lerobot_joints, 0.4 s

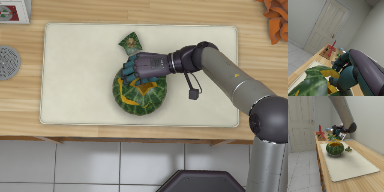R joints -2 57 16 85 -110 -65 52, 503 323 184, -19 55 -81, -3 82 57, 21, tips 16 24 124, 21 60 125, 5 60 125, -12 57 121, -28 57 109. Torso joints 764. Base. Camera 246 274 1425, 17 1 -99, 3 -100 0
{"j1.pos": -2.1, "j2.pos": 56.8, "j3.pos": 16.2, "j4.pos": 85.3, "j5.pos": -110.0, "j6.pos": -65.4, "j7.pos": 51.8, "grip.pos": 22, "thumb_x.pos": 15.6, "thumb_y.pos": 24.5, "thumb_z.pos": 124.1, "index_x.pos": 20.8, "index_y.pos": 60.1, "index_z.pos": 125.0, "middle_x.pos": 4.5, "middle_y.pos": 60.3, "middle_z.pos": 125.2, "ring_x.pos": -12.1, "ring_y.pos": 56.9, "ring_z.pos": 121.3, "little_x.pos": -27.6, "little_y.pos": 57.2, "little_z.pos": 109.4, "t1.pos": 764.1, "forward.pos": 0.0, "left.pos": 0.0, "turn_left.pos": 0.0}

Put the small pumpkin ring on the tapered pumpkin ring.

{"j1.pos": -6.7, "j2.pos": 65.3, "j3.pos": 14.3, "j4.pos": 71.0, "j5.pos": -121.0, "j6.pos": -78.1, "j7.pos": 55.4, "grip.pos": 6, "thumb_x.pos": 16.8, "thumb_y.pos": 38.0, "thumb_z.pos": 121.0, "index_x.pos": 20.7, "index_y.pos": 56.5, "index_z.pos": 123.9, "middle_x.pos": 4.7, "middle_y.pos": 54.7, "middle_z.pos": 122.9, "ring_x.pos": -12.0, "ring_y.pos": 56.4, "ring_z.pos": 121.2, "little_x.pos": -27.5, "little_y.pos": 57.2, "little_z.pos": 109.4, "t1.pos": 764.2, "forward.pos": 0.0, "left.pos": 0.0, "turn_left.pos": 0.0}
